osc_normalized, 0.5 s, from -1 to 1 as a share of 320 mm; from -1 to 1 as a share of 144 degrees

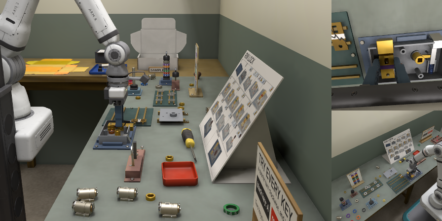R 11 -378 40, 0 0 -100, -100 3 0, 27. Base. Camera -1219 -508 452, 96 -2 -29, -2 -100 0

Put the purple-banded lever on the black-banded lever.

[0.000, 0.000, 0.000, 0.000, 0.000, 0.000, 0.24, 0.000, 0.000, 0.000]
